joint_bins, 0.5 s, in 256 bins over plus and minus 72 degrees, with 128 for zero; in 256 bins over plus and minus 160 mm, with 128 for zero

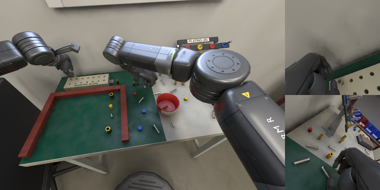R joints 107 -13 -98 55 77 -115 138, 547 49 20, 0 0 -100, 25 -97 0, 12, tips 18 28 106, 17 66 108, 6 43 74, -10 40 66, -21 39 60. L joints 132 69 -120 108 60 -70 71, 551 412 64, 9 5 -99, -88 -46 -10, 7, tips 18 -31 106, 18 -63 107, 6 -43 74, -10 -40 66, -22 -39 60. Torso joints 178. Base. Camera 162 13 404, 64 9 -77, 12 -99 -2

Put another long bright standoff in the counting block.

123 127 126 126 125 131 129 15 128 131 128 129 124 128 128 128 128 128 128 128 128 128 128 128 128 128 128 128 128 128 18 128 128 128 128 128 128 128 128 128 128 128 128 128 128 128 128 128 128 128
